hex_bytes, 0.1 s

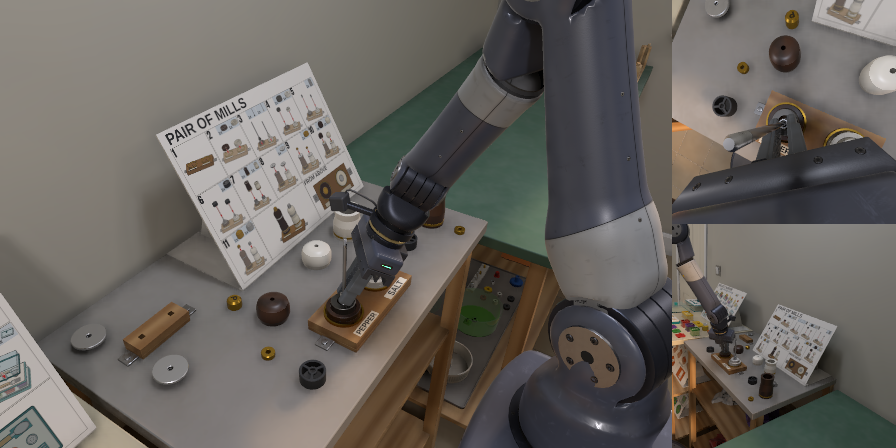R 20 583 633, -45 89 -6, -12 1 99, 12. Base. Camera 648, 0 58 82, 100 -1 0

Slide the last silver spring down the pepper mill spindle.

800800800800800800FFF800800800
